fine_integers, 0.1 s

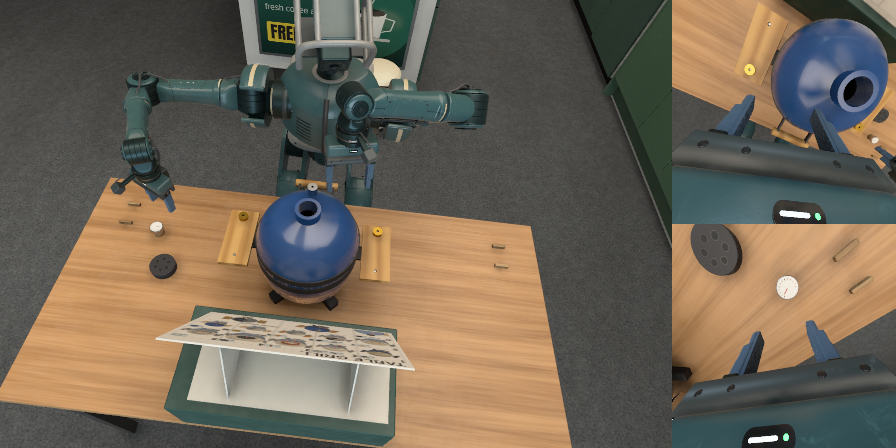R 360 -443 882, 1 0 -100, -46 -89 -1, 60. L 420 79 1122, 21 4 -98, 24 -97 1, 78. Base. Camera 1043 63 1879, -56 0 -83, -9 99 5
35995,-44267,88217,-30465,7494,-66,5977,41950,7939,112179,-30866,-3777,-3304,7824,0,0,0

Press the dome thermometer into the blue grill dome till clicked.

38105,-46870,86037,-30294,8140,-268,5977,38889,12166,110004,-30959,-3937,-2575,7824,-10,-4,2
